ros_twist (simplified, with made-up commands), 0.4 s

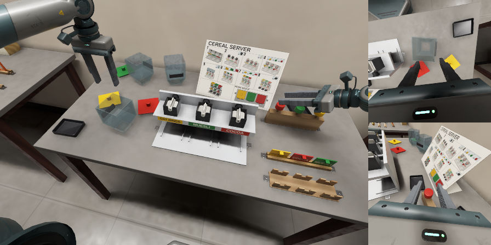R 788 -251 151, 42 75 -51, 87 -49 -1, 50. L 620 450 234, 0 0 -100, -1 100 0, 66. Base. Camera 132 19 641, 64 16 -75, 24 -97 0

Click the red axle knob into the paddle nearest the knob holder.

right_twist: {linear: {x: 0.001, y: 0.000, z: -0.083}, angular: {x: 0.00, y: 0.00, z: 0.00}}
right_gripper: {position: 0.050}
left_twist: {linear: {x: 0.000, y: 0.000, z: 0.000}, angular: {x: 0.00, y: 0.00, z: 0.00}}
left_gripper: {position: 0.066}
cmd_vel: {linear: {x: 0.000, y: 0.000}, angular: {z: 0.000}}
